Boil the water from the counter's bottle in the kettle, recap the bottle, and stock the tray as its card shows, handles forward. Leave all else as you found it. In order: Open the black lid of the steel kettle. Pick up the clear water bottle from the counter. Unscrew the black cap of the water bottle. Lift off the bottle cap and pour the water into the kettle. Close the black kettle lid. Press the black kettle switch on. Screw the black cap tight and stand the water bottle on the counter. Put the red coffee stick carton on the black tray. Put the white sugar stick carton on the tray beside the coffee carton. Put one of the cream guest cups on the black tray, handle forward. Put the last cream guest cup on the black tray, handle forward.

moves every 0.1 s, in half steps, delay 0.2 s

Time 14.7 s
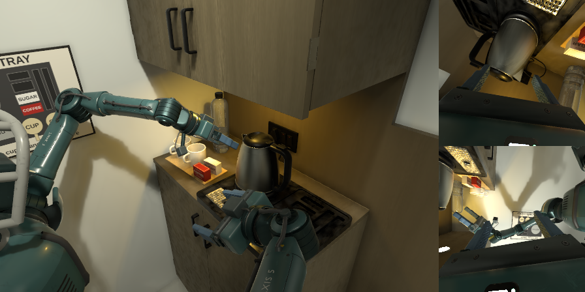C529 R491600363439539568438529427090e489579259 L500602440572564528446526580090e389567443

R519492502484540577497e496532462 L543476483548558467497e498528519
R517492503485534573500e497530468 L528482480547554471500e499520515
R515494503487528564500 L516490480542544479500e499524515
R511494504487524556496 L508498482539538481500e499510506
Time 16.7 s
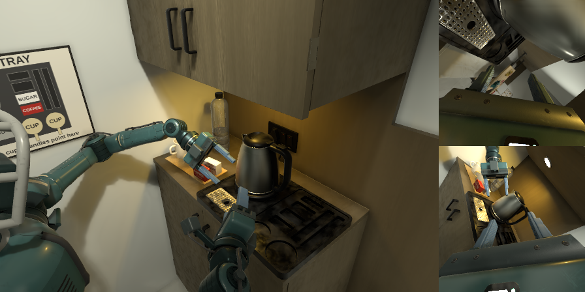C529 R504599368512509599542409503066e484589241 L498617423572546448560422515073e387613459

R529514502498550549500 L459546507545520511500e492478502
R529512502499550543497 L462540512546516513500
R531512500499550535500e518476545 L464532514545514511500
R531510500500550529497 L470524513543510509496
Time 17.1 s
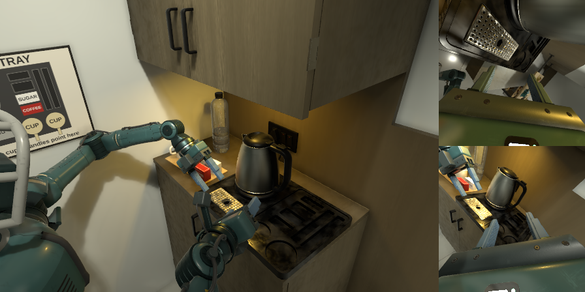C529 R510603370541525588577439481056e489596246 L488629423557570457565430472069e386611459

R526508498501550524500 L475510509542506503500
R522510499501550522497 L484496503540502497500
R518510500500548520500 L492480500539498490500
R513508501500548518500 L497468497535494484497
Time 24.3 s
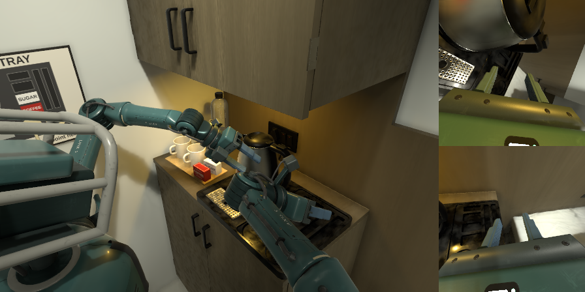C529 R552609371581551530549470418045e533581284 L518609418577563495557427463059e404575442

hold
R488508531508492498500 L494478528521496493500
R477516564518484496500 L489456555543490489500
R469518576522480495500 L486446566548488488500
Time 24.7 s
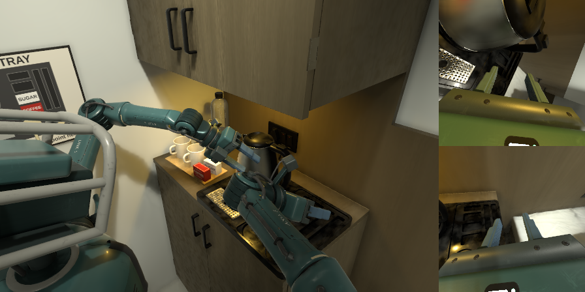C529 R551609371581550530549471418045e533581284 L517608419578563496557427462059e403575442

R471518574520480498500e501518535 L487448564549488489500
R471518574520480498500e501518535 L488452558545488492500e487494497
R469518574522480495500e501524535 L488458550538488496500e492502502
R469518574520478496500e501530535 L491472537526492496500e496500499
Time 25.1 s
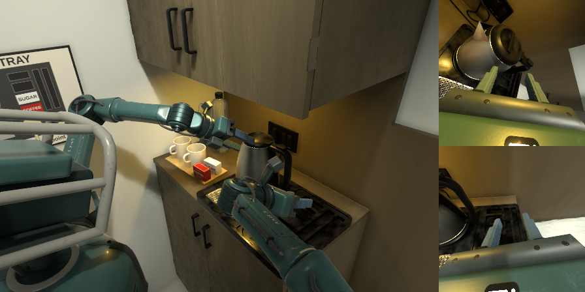C529 R545613388576542549560481422045e533586291 L515597432582552525555440442059e398572440

R470516572520478498500e499530535 L496482521516496499500e495498497
R473514565518482498500e499530533 L498492509508498498500
R477514556516484499500e498526529 L498496502504498499500
R484510538510488500500
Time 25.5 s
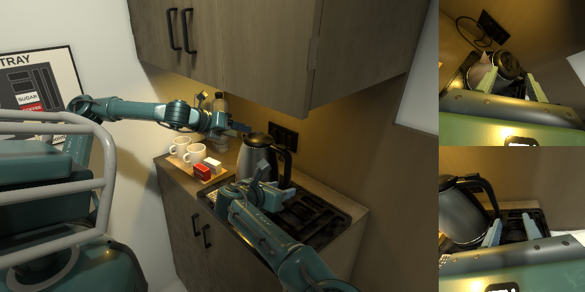C529 R539616402569533564570489429045e533591299 L513592439581545537558449436059e397571440

R490506521506492499500
R494502511 L502502500
hold
hold
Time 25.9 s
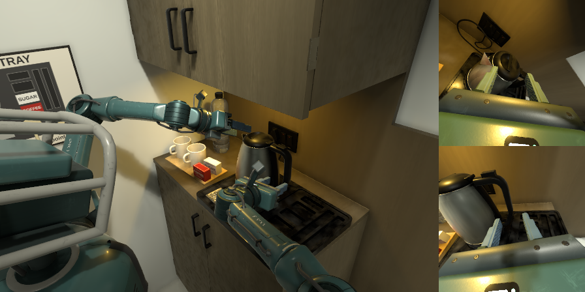C529 R535618411563527573576494436045e533596304 L513591439581544538558450435059e397571439

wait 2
R519504522 L513502514491502498492
R536508545 L526506525485506497483
R542510554e491512526 L532508534483508496500
R540508551502498500500e489508527 L531506530483506496473
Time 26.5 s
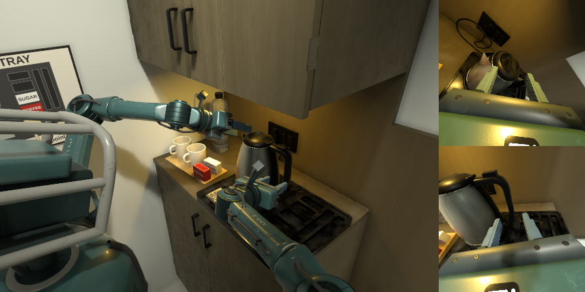C529 R537618413563527573576494436045e533596305 L514591440581545537557448436059e398572440

R534506542 L531506528483506497500
R528508533 L533506528483506497473
R517508523 L527508523485506497500
R511504514500500500489 L523508513489504498500
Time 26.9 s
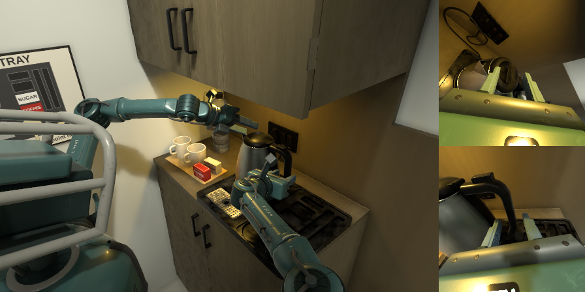C529 R545620424563526573577495436045e530599312 L521593447584547527553439441045e401575442

R506500507 L517508503494502499500
R502500502500500500478 L513512493
L508512490
R500500500500500500485 L508510490
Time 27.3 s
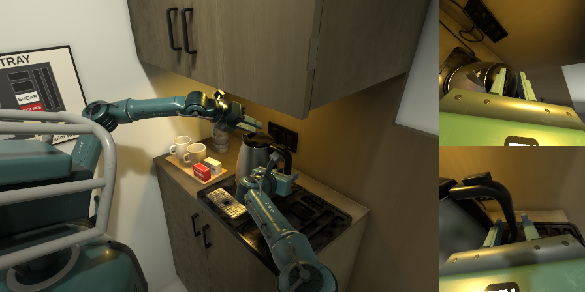C529 R548621427563526573577495436040e529600314 L526594451585548520550433445027e405578443

L509508492e505494497
L507506492e505492495
hold
L503502495
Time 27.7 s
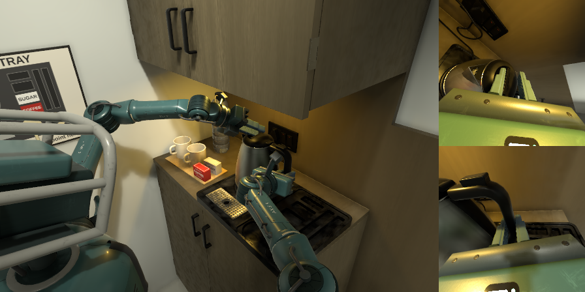C529 R549621427563527573576495436016e529601314 L528597449585548520550433445027e407577443

hold
R498500500500498498490
hold
hold
hold
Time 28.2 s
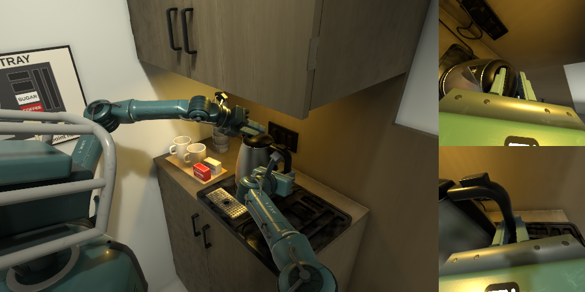C529 R549621427563527573576495436016e530601314 L528597449585548520551433445027e407576442

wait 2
R496502501495498497500 L505502495
R494504501495498495500 L505502493
R494506501492498493500 L507502492
R492508502492496491500 L507500492
R492508502492496491500 L507496492
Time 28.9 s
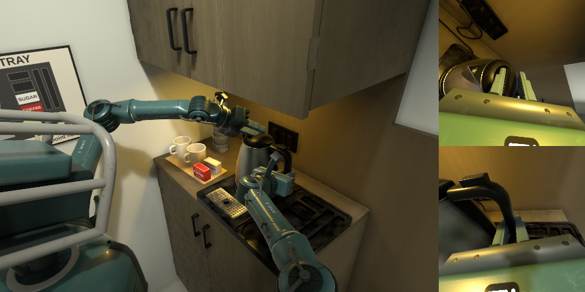C529 R549621427564527572576495435016e529601314 L528597448585548521551434445027e407576442

L507492492
L507488492
L507482492
R491508504 L505478493
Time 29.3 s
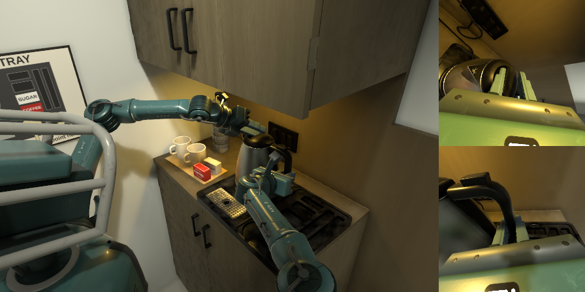C529 R549621427565527571575494434016e529600315 L528597448585549521551434445028e408576442

L505474495
L505478495
L507480494
L505482493
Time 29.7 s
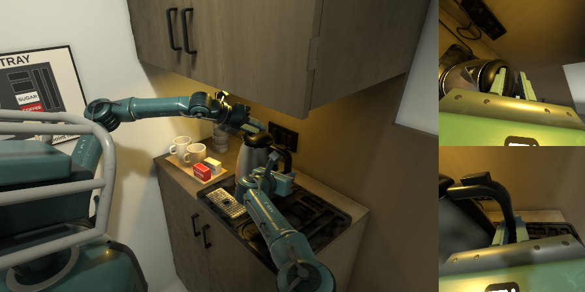C529 R549621427565527571575493434016e529600315 L528594448584549521552434445028e408575441

hold
hold
hold
R493506504495494497500 L507488492513500501500
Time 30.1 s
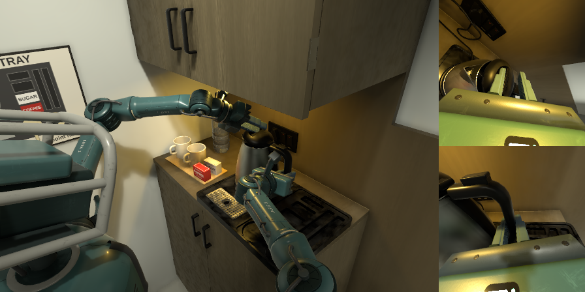C529 R549621427565526571575493434016e529600315 L529594448584550521553435445028e409575441

R493506504498494498500 L509488492528498508500
R495504503 L508490490533498511500
R495502503498496500500 L509494492534498513500
R495502503500496500500 L509494492534498515500e528466469
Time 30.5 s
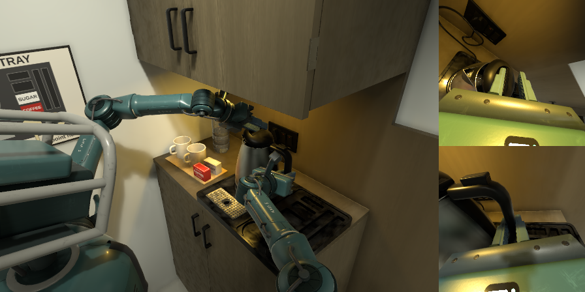C529 R549621427564526572576493435016e529601314 L529593447581552527556444439027e411572439

R497500503500496500500 L510494490534498517500e530464467
L510492490534498517500
L510494490536500515500
L512492487536500517500
